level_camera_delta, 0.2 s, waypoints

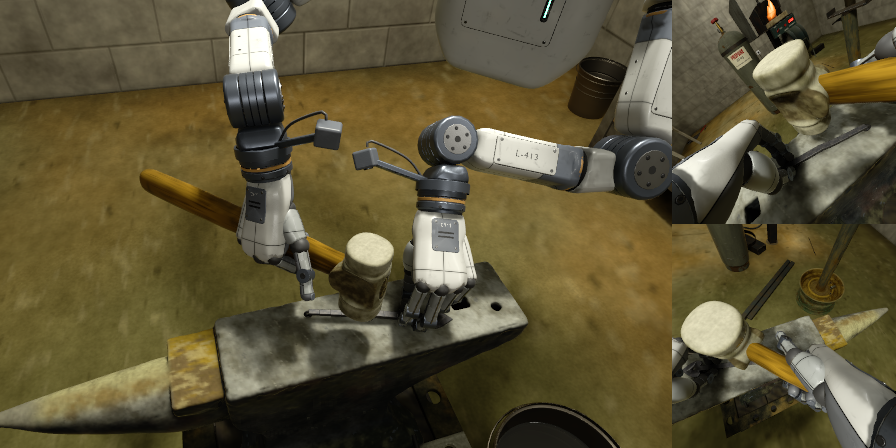R -2 489 410, 52 84 17, -41 42 -81, 0, tips 65 96 78, 21 33 76, 5 30 63, -11 29 57, -27 33 62. L 127 524 361, -13 98 -14, -8 13 99, 6, tips 16 -36 124, 23 -56 125, 6 -57 125, -10 -42 58, -22 -41 52. Camera 539, 4 71 70, 100 -6 0

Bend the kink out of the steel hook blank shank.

R477509518507499511500t499500501i500498490m500503494r500503495l500501497 L499502500500500500494t501495499i499503499m500502499r500500500l501500499
